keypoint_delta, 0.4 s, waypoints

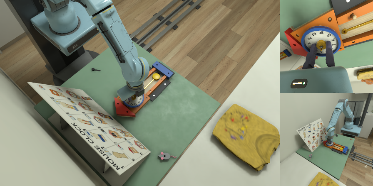R -8 806 409, 0 100 -1, 81 1 58, 25. Base. Camera 1610, 1 89 46, 100 -1 0

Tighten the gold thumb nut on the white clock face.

R503499490518500533483500469 B500500500
